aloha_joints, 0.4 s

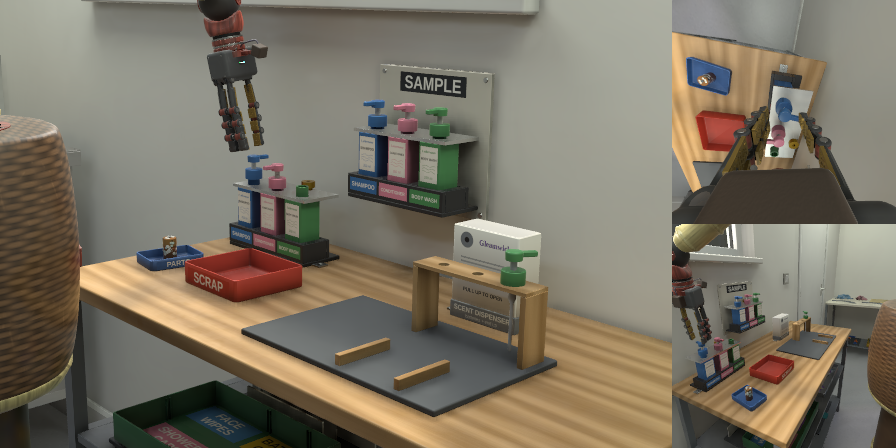R joints -42 59 11 53 -14 57 -67, 658 493 223, 14 -15 -98, 88 46 6, 48. Torso joints 422. Base. Camera -69 -1326 517, 44 87 -23, 89 -45 1
[-0.737, 1.024, 0.188, 0.929, -0.248, 0.999, -1.174, 0.37, 0.422, 0.000, 0.000, 0.000]

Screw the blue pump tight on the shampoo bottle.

[-0.699, 1.018, 0.173, 0.938, -0.136, 0.996, -1.870, 0.37, 0.422, 0.000, 0.000, 0.000]
